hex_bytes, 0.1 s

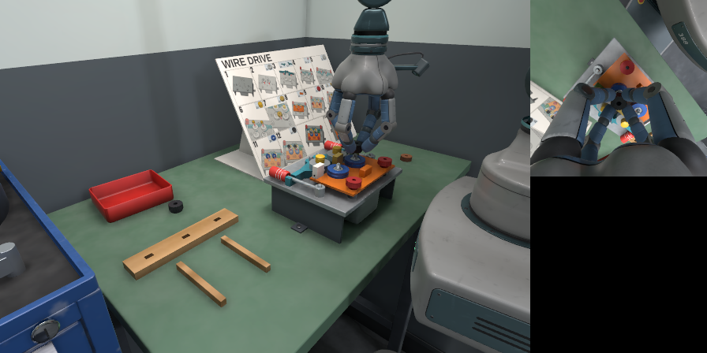R 172 226 590, 0 100 0, -69 0 -72, 22, tips 0 -20 157, 21 0 157, 0 22 157, -21 0 157. Base. Camera 364, -1 45 89, 100 1 0

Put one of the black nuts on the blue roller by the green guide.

7FF80281A800800800F36800800800800800800800800800800800800800800800
